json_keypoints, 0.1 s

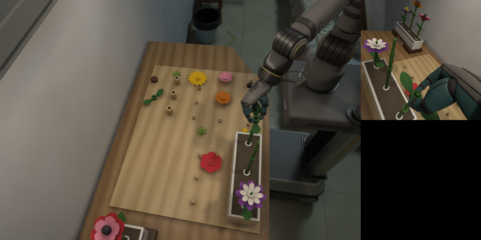R 318 320 248, -23 25 -94, 89 45 -9, 7, tips 14 24 105, 13 52 106, 6 37 56. Base. Camera 415 735 878, 16 -51 -85, -98 -18 -7
{"arm": {"points": [344.8, 289.3, 360.7, 305.4, 313.4, 249.2, 329.7, 325.7, 246.6], "thumb": [13.6, 24.3, 104.5], "index": [12.8, 51.8, 105.7], "middle": [5.6, 36.7, 56.5]}, "base": [0.0, 0.0, 0.000]}

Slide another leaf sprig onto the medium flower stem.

{"arm": {"points": [353.7, 293.5, 345.9, 310.8, 316.2, 235.7, 328.4, 325.1, 232.5], "thumb": [14.2, 29.7, 103.1], "index": [14.2, 46.4, 103.7], "middle": [5.5, 36.6, 56.1]}, "base": [0.0, 0.2, 0.000]}
